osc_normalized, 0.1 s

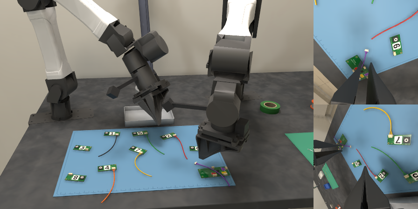R 298 -41 75, 49 37 -79, -45 -67 -59, 0. L 411 43 39, -2 2 -100, -69 72 3, 16. Camera 962 -201 461, -87 21 -44, 23 97 0

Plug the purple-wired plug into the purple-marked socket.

[0.000, 0.000, 0.000, 0.000, 0.000, 0.000, 1.00, -0.007, -0.005, -0.030, 0.014, 0.011, -0.006, 0.58]
